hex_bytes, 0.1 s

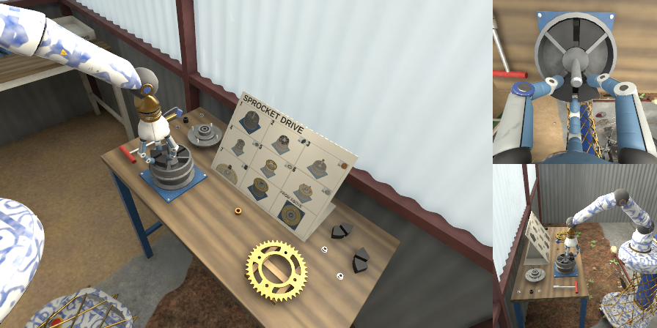R -228 628 629, 2 100 1, 30 0 -95, 42, tips 0 -28 146, 25 15 146, -25 15 146. Base. Camera 756, 5 72 69, 100 -7 0

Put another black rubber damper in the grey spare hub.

80080080F7F27FE800CF4800800800800800800800800800800800800
